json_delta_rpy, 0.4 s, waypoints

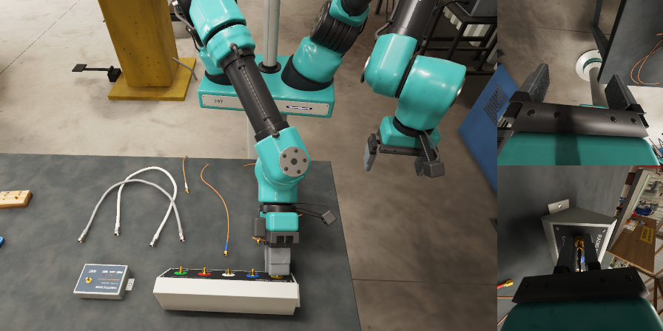R 788 92 66, 81 9 -58, 54 29 79, 15. L 566 314 149, 0 0 -100, 0 -100 0, 94. Camera 1048 82 633, -67 -10 -74, -14 99 -1

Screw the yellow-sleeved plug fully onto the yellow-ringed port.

{"right": {"position": {"x": -0.3, "y": 0.4, "z": -0.7}, "rotation": {"roll": 0.2, "pitch": 0.1, "yaw": -0.4}, "grip": 0.00}, "left": {"position": {"x": 0.0, "y": 0.1, "z": -0.1}}}
